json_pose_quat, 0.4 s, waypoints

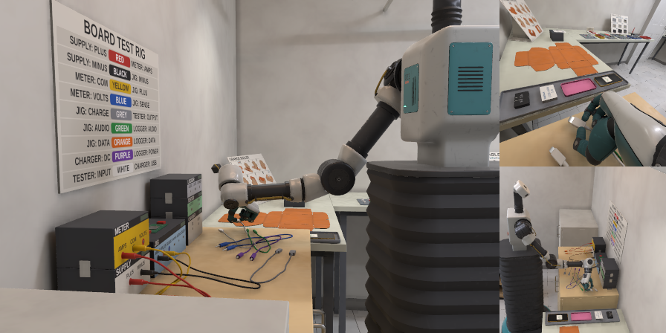R 487 -402 896, 29 -37 -88, -79 -61 0, 4, tips 18 33 106, 18 60 108, 7 45 63, -10 43 56, -22 42 51. Base. Camera 470 990 1198, -2 -100 -8, -100 2 -1
{"arm": {"position": [0.487, -0.402, 0.896], "rotation": [0.106, 0.871, -0.428, 0.217], "gripper": 0.004, "thumb": [0.018, 0.033, 0.106], "index": [0.018, 0.060, 0.108], "middle": [0.007, 0.045, 0.063], "ring": [-0.010, 0.043, 0.056], "little": [-0.022, 0.042, 0.051]}, "base": [0.000, 0.000, 0.000]}

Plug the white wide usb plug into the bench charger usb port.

{"arm": {"position": [0.507, -0.365, 0.925], "rotation": [0.065, 0.933, -0.275, 0.225], "gripper": 0.000, "thumb": [0.018, 0.035, 0.104], "index": [0.019, 0.055, 0.105], "ring": [-0.011, 0.043, 0.055]}}
